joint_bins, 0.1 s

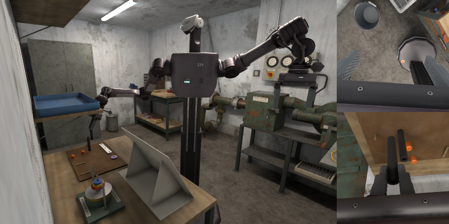R joints -43 25 76 89 -68 -32 59, 129 -709 989, 31 -32 -90, 72 69 -1, 17. L joints 142 48 -141 89 -84 32 117, 499 374 1267, 0 0 -100, 0 -100 0, 110. Torso joints 901. Base. Camera 1223 -33 1410, -96 -11 -25, -12 99 0

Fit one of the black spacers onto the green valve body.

129 118 125 152 125 117 145 0 128 128 128 128 128 128 128 255 128 128 128 128
